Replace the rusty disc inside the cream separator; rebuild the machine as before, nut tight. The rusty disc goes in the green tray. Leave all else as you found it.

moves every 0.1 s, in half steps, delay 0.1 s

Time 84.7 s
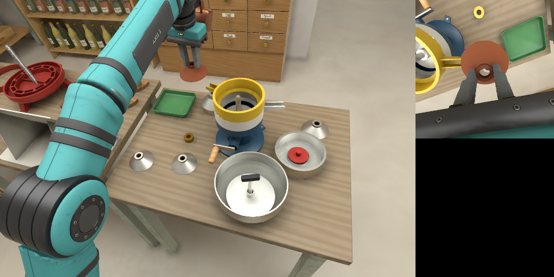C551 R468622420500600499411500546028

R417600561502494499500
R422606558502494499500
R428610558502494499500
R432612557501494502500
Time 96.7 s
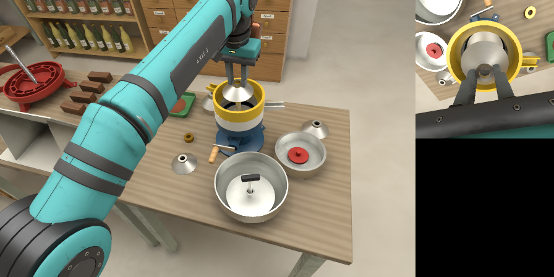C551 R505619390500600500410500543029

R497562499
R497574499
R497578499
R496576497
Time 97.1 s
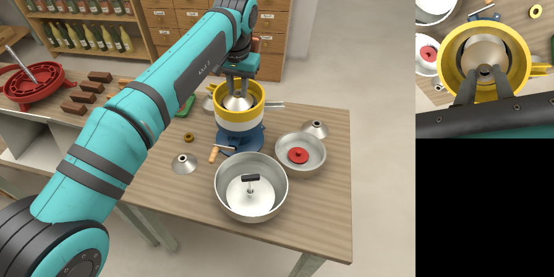C551 R505631390500600500410500543029

R498570496
R498554496
R499538498
R497520499
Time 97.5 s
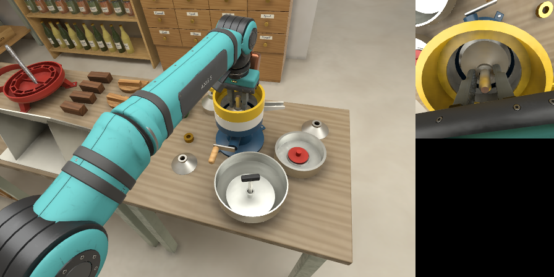C551 R505642390500600500410500543029

R497508499
hold
hold
R497496499500500500517
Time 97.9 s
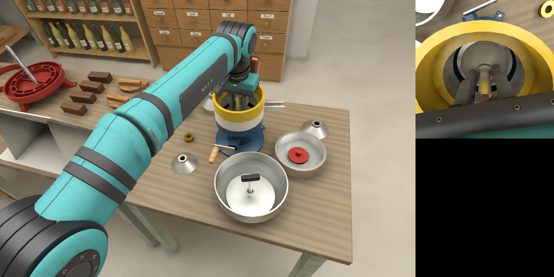C551 R505643390500600500410500543029

hold
hold
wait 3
R499484498
R499466498
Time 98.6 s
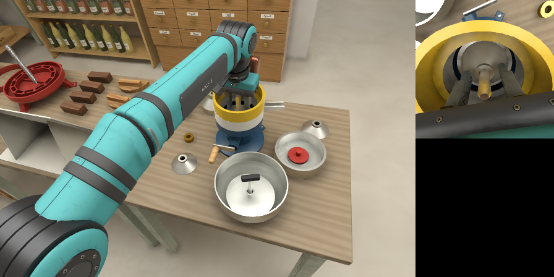C551 R505643390500600500410500543046

R499432498
R499404498
R508386498
R523388502
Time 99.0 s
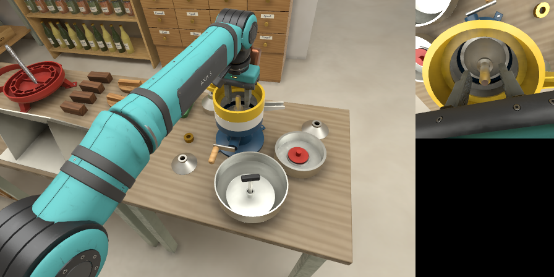C551 R505632390500600500410500543046

R559410512
R592440521
R617480526
R628516528
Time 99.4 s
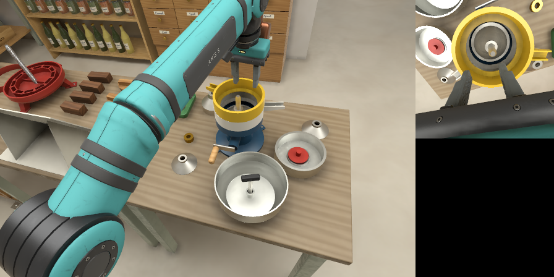C551 R515618392500600500410500543046

R626546526
R620568520
R612582515
R605590507
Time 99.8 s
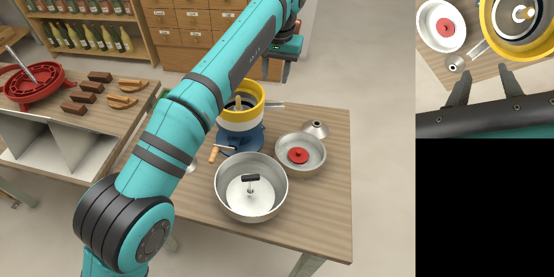C551 R537626397500600500410500543046

R600598501
R595602495
R590606488
R585608484
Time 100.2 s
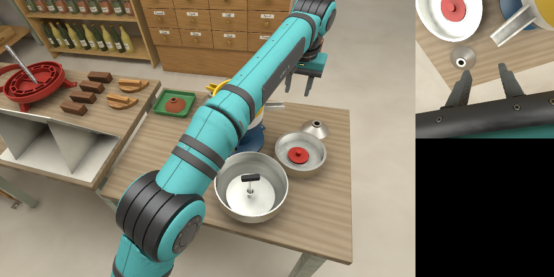C551 R556645397500600500410500543046

R580606482
R571598482
R554576488
R536554492
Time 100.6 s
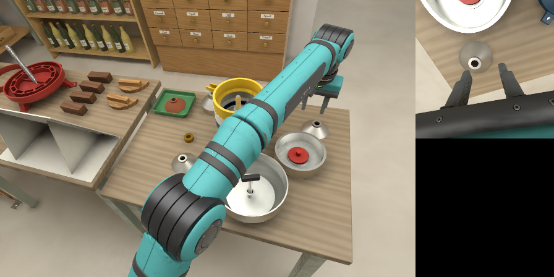C551 R567661394500600500410500543046

R518526496
R507510497
hold
hold
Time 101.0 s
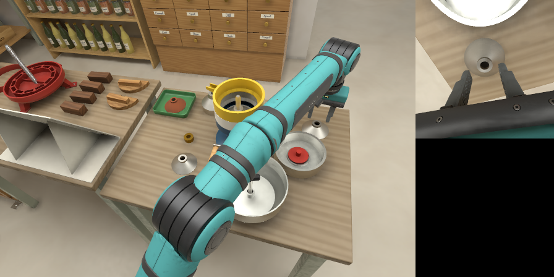C551 R571666394500600500410500543046

R499512498
R499528498
R497540499
R497538499
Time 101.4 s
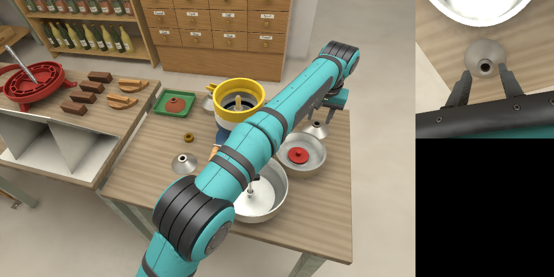C551 R571671394500600500410500543046

R497524499
hold
hold
hold
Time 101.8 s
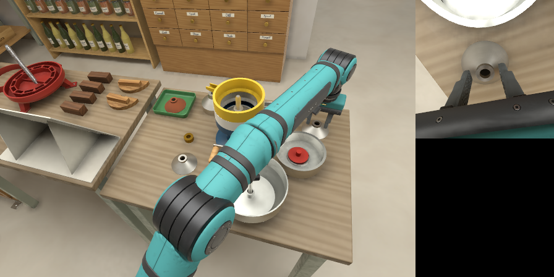C551 R571674394500600500410500543046

R497496499500500500460
R497496499500500500460
R497496499500500500462
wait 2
R499484498
